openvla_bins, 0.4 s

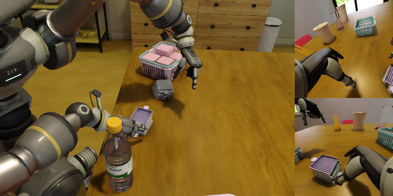R -50 92 795, 29 20 94, 92 21 -33, 53, tips 13 -5 104, 13 84 105, 5 36 62, -9 34 55, -18 33 50. L 130 -60 823, -24 88 41, -69 -45 57, 52, tips 13 5 105, 13 -83 106, 5 -37 62, -8 -34 55, -18 -33 50. Camera 626, 0 -79 -61

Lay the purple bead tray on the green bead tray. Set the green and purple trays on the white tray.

115 93 102 128 128 128 168 128 128 128 128 128 128 128 128 128 128 128 128 128 128 128 128 128 128 128 128 128 164 128 128 128 128 128 128 128 128 128 128 128 128 128 128 128
